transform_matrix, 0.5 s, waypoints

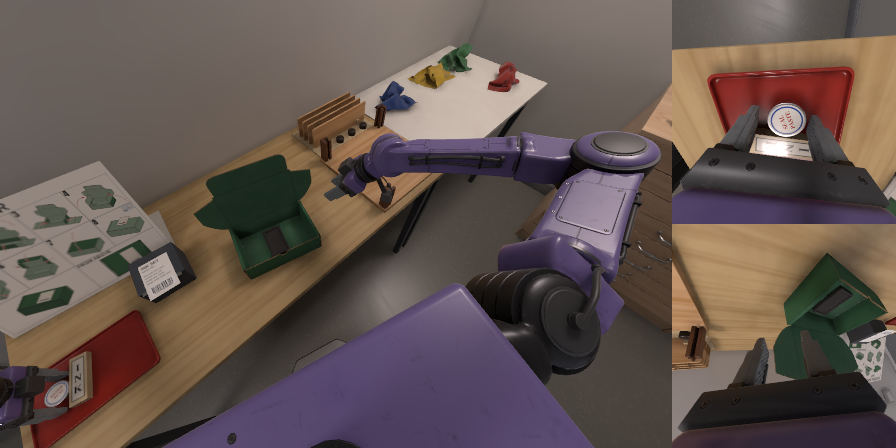R 518 -229 168, 45 45 -77, -68 73 3, 46. L 369 553 22, 0 0 -100, 100 3 0, 68. Base. Camera 112 -31 695, 48 -24 -84, -45 -89 0
right matrix: -0.575 -0.681 0.454 0.518 -0.512 0.732 0.449 -0.229 -0.638 0.025 -0.770 0.168; gripper: 0.046
left matrix: -0.032 0.999 -0.004 0.369 0.999 0.032 0.002 0.553 0.002 -0.004 -1.000 0.022; gripper: 0.068
base: 0.000 0.000 0.000

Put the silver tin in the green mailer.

right matrix: -0.581 -0.672 0.459 0.519 -0.506 0.740 0.443 -0.228 -0.637 0.025 -0.770 0.169
left matrix: -0.039 0.999 -0.002 0.369 0.999 0.039 0.000 0.553 0.000 -0.002 -1.000 0.020; gripper: 0.065
